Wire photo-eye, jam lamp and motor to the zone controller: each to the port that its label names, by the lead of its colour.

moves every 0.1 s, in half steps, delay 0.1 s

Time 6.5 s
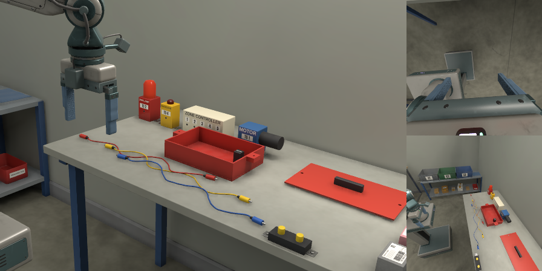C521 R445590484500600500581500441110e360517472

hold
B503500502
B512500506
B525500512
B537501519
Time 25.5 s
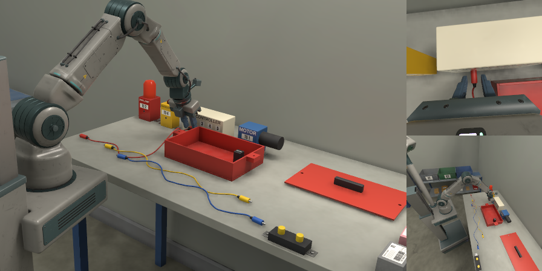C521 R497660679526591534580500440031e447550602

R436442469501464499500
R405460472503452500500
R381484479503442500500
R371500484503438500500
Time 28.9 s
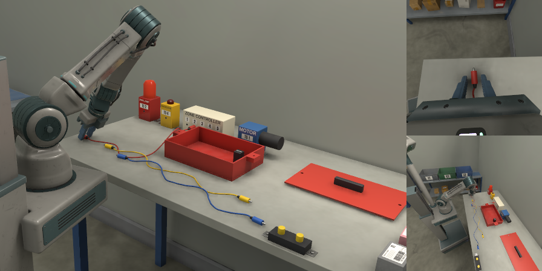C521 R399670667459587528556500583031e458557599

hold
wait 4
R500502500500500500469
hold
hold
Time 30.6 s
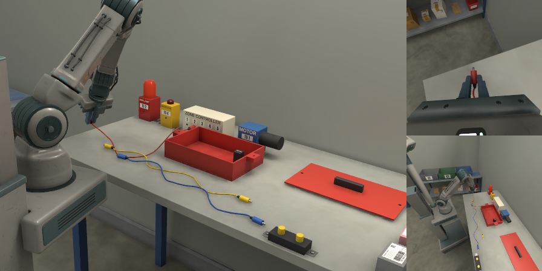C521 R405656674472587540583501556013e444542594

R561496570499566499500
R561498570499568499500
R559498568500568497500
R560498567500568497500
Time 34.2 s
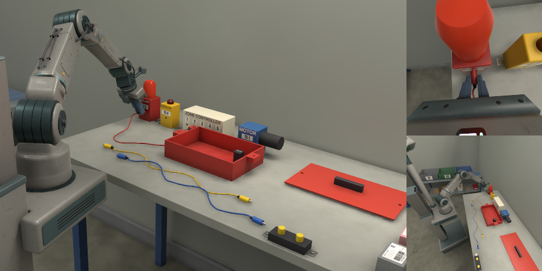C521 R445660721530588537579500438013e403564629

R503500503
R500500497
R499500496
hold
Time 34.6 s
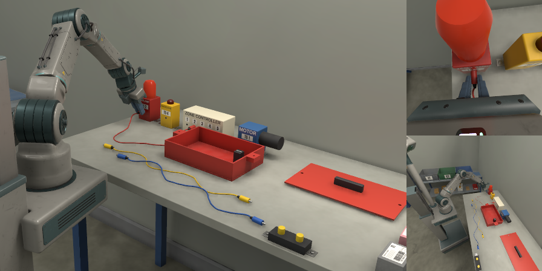C521 R445660721531586540579500438013e402563628

hold
R500500500500500500500 B500500500
hold
hold
hold
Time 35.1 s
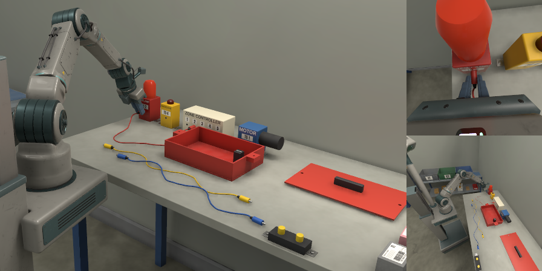C521 R445660721531586540579500439013e402563628

R501500499500500500518
hold
hold
hold
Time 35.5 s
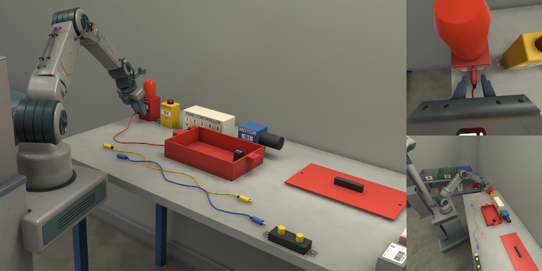C521 R445661721531586540579500439031e402563628

R497494497500502500500
R493482490500506500500
R490464476499512501500
R489444453497522500500
R505438429499532499500
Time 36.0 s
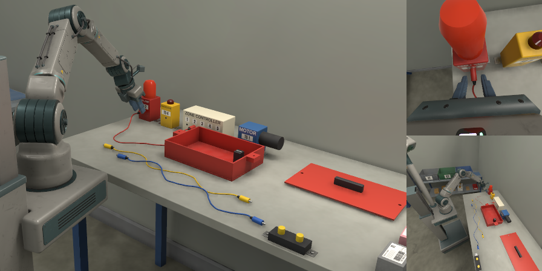C521 R444657718532587538576500435031e399560626

R532456406500540500500
R560478392500544500500
R575490386499544499500
R572494386499544499500
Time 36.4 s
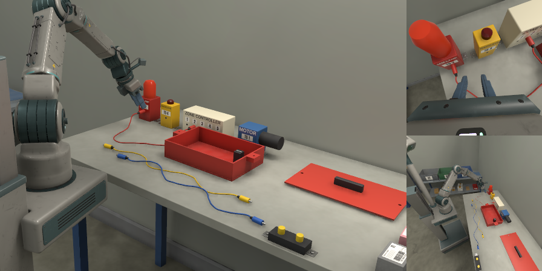C521 R450648700541587528556501417031e391549618

R575496386499544499500
R575496386500542500500
R573496387499542501500
R572494386499544501500
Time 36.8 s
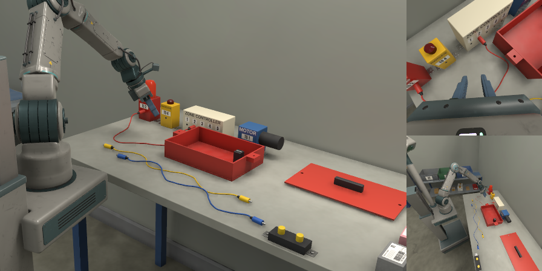C521 R465646675548586514527501404031e390545614

R572494386499544499500
R572496386499542499500
R570496387499542499500
R570494387500542500500
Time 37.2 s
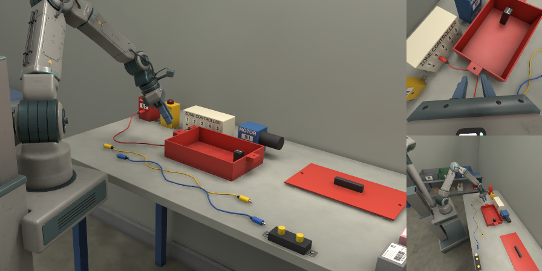C521 R480645651550587498496500400031e394542612

R569494386500542500500
R567496387500544500500
R568498390497542500500
R563502400499540501500
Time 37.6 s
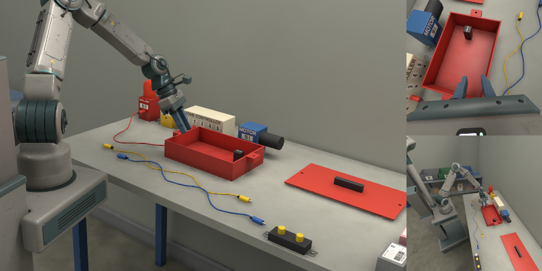C521 R495645627547587483465501406031e402542612

R557508416500536500500
R543514438500528500500
R525514466499516499500
R511510486499508499500
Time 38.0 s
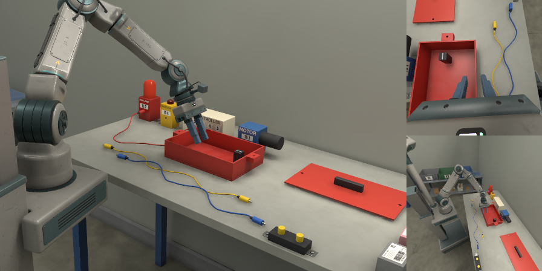C521 R507646609540587472442500419031e412545614

R504504496500504500500
R503502497
hold
hold
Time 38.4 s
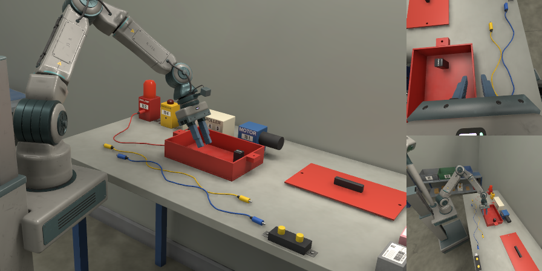C521 R509647607539587470439500421031e414546615

hold
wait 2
R500506500
R500512500
R501524501
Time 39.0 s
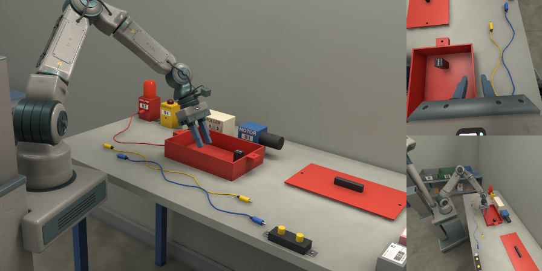C521 R509648607539587470439500421031e414547615

R501534501
R501540501
R500538500
R500528500
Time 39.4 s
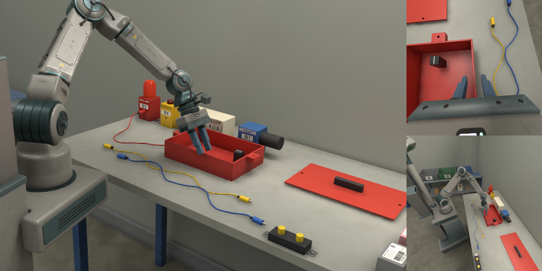C521 R509654607539587469439500421031e417550618

R500518500
hold
R500502500
hold
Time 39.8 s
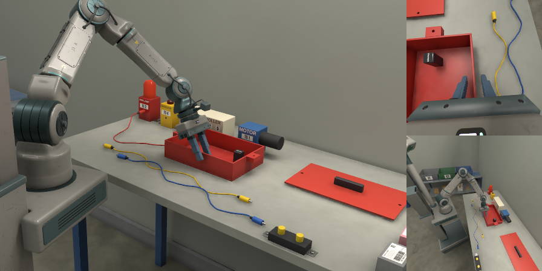C521 R509659607539587469439500421031e418553619

hold
R500500500500500500469
hold
hold
hold
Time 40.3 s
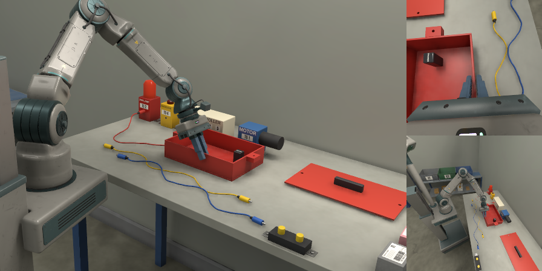C521 R509659607539587470439500421005e418552619

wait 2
R500500497
R497498494
R496498487
R491498478
R488498469
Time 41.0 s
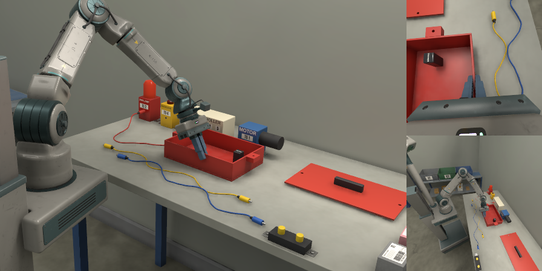C521 R509659607539587470439500421005e418552619

R485498466
R485498466
R485498469
R490498473
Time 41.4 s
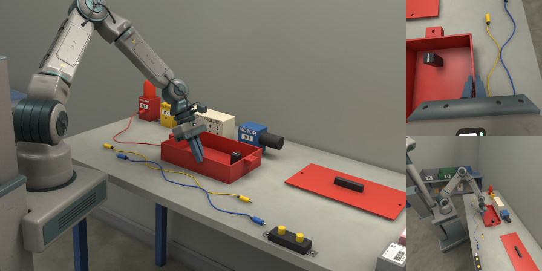C521 R506659601540587470440500420005e417550617

R491498480
R496498487
hold
R499498496
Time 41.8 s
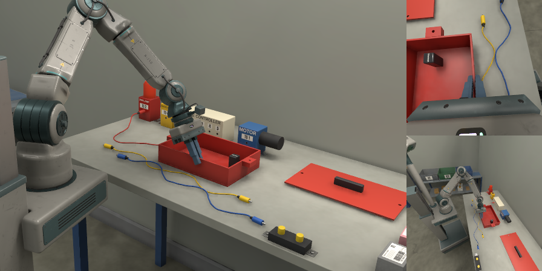C521 R505659597540587470440500420005e417548615

hold
hold
R499498499500502500526
hold
hold
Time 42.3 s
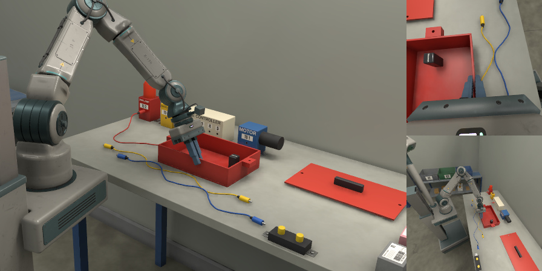C521 R504659597540587470439500420007e417548615

hold
R500492500
R500476500
R507454493
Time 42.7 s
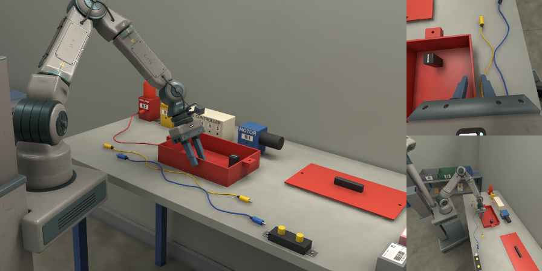C521 R504658596539587470439500421031e417547615

R518430478
R539436451
R562468421
R579496401500498500500
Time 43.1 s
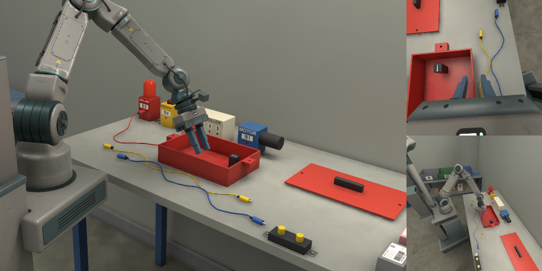C521 R508646592539587470439500421031e416541608

R582508398
R575516405
R568532421
R557544441
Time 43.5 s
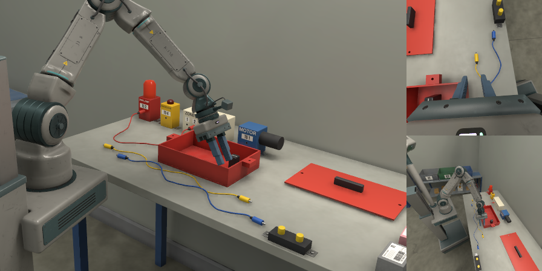C521 R525647571539587470440500420031e435540599

R543550458
R528542474
R517526486
R508514494
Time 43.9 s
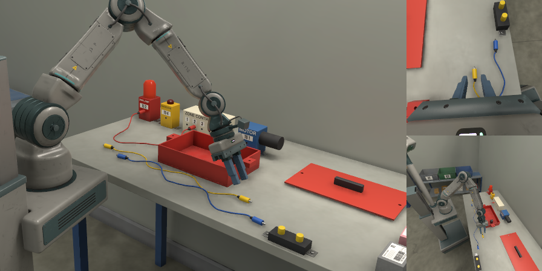C521 R535657561540587470440500420031e449546595

R504506499
R501502499
hold
R500500500
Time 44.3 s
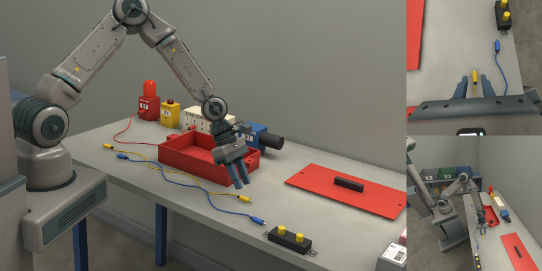C521 R536659560540587470440500420031e452547594

hold
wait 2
R501506499
R503516497
R504528496500502500500
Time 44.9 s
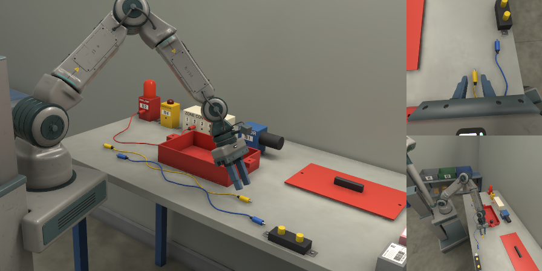C521 R536660560540587470440500420031e452547594

R506536497500504500500
R504536499
R501530499
R499520499
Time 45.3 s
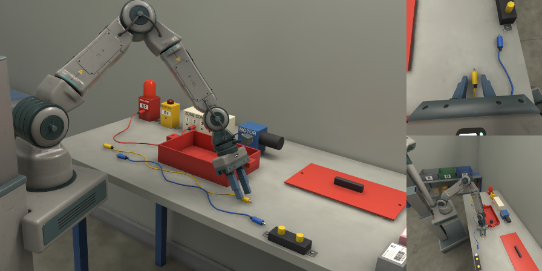C521 R537667559539587469438500421031e456552596

R499512499
R500506500
hold
hold
hold
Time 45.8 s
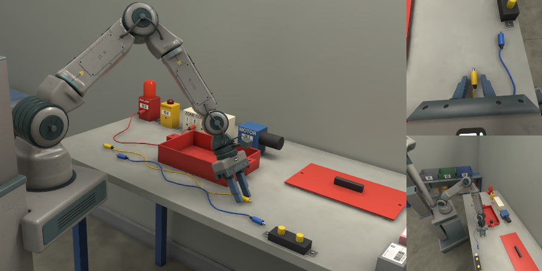C521 R537669559539587469438500421031e457554596

hold
hold
hold
R500502500500500500469
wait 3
R501494501500498500500
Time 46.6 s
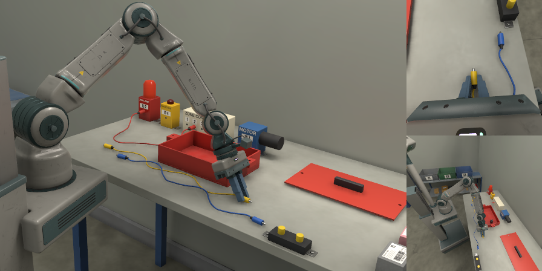C521 R537669559539587469438500421013e457554596

R501478501500494500500
R496448504500486500500
R490418510500478500500
R469410529500472500500
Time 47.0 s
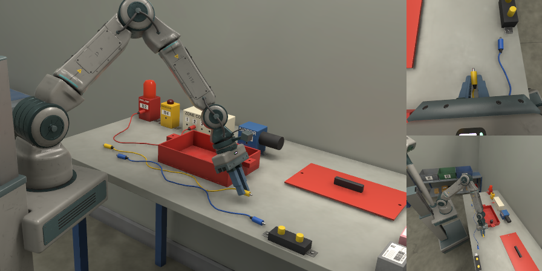C521 R536662560541587472444500417013e455549594

R439428555500466500500
R413456572500464500500
R402478581500466500500
R400490584499468501500
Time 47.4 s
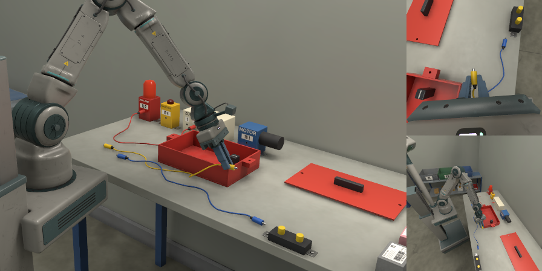C521 R522648572547587483466500406013e438534588

R398494585499470501500
R397494584500470500500
R398494582500468500500
R397494584500468500500
